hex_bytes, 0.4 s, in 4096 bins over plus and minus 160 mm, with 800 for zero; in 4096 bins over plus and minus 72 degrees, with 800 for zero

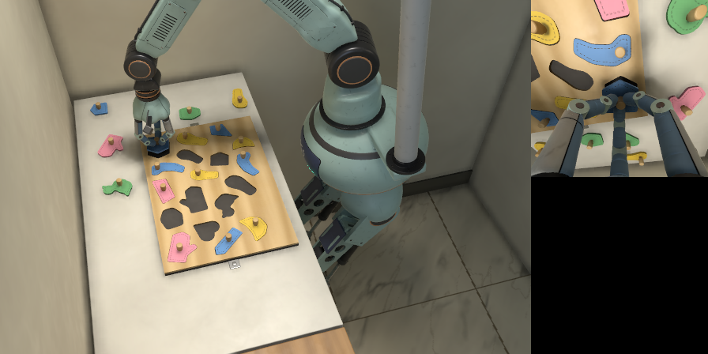R -279 1051 1085, 1 100 0, -90 1 44, 8, tips 0 -11 146, 13 7 146, -9 5 146. Base. Camera 1103, 0 74 67, 100 0 0

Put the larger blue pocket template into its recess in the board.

8107FB86A80180080EFFF800800800800800800800800800800800800
